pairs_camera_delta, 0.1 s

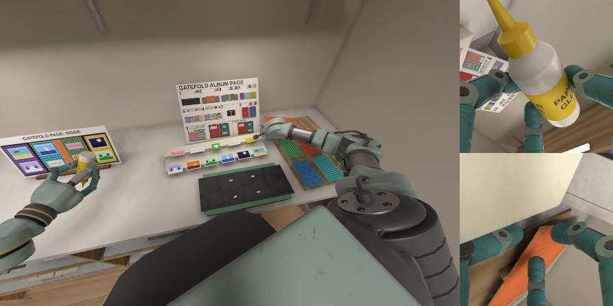R 222 -133 889, 8 -12 99, 8 -99 -13, 31, tips 0 -23 146, 21 12 147, -21 12 147. L -438 44 482, 3 -61 79, -93 -31 -21, 34, tips 0 36 147, 18 -9 145, -15 -12 145. Base. Head -29 49. Camera 610, 0 -66 -75

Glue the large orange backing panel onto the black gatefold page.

R: position x=+0 y=+0 z=+1 rotation rx=-0.1 ry=+0.4 rz=-0.3 grip=+2 thumb thumb_x=+0 thumb_y=-2 thumb_z=+1 index index_x=+0 index_y=+0 index_z=+0 middle middle_x=+0 middle_y=+0 middle_z=+0 | L: position x=+0 y=+0 z=+0 grip=-15 thumb thumb_x=+0 thumb_y=-24 thumb_z=-9 index index_x=-1 index_y=+10 index_z=-3 middle middle_x=+6 middle_y=+18 middle_z=-7 | base forward=+0 left=+0 turn_left=+0.0
